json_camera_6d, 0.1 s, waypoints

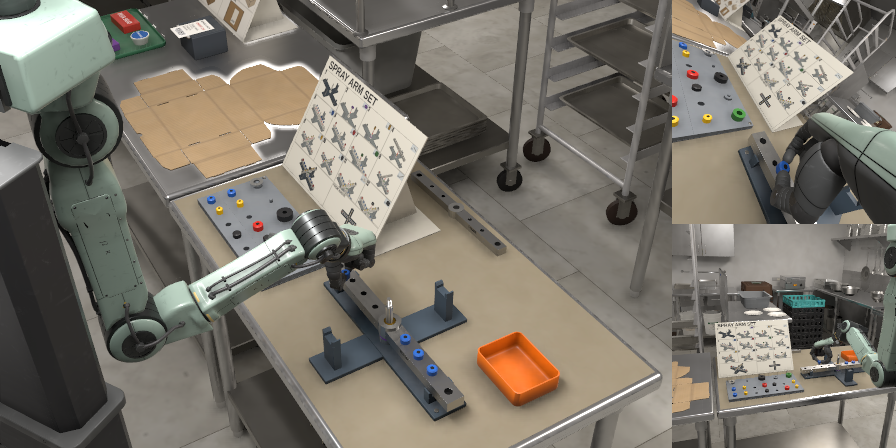R 23 105 1768, 8 73 67, 47 -62 63, 5, tips 22 39 128, 24 72 130, 8 54 75, -13 52 67. Base. Camera 1265, -4 -78 -62
{"arm": {"position": [0.023, 0.105, 1.768], "rotation": [-0.881, -0.267, 0.390, 0.467, -0.624, 0.627], "gripper": 0.005, "thumb": [0.022, 0.039, 0.128], "index": [0.024, 0.072, 0.130], "middle": [0.008, 0.054, 0.075], "ring": [-0.013, 0.052, 0.067]}, "base": [0.000, 0.000, 0.000]}

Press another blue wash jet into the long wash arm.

{"arm": {"position": [0.075, 0.142, 1.732], "rotation": [-0.880, -0.263, 0.395, 0.468, -0.617, 0.632], "gripper": 0.000, "thumb": [0.024, 0.052, 0.122], "index": [0.027, 0.060, 0.124], "middle": [0.008, 0.054, 0.076], "ring": [-0.013, 0.051, 0.068]}, "base": [0.000, 0.000, 0.000]}
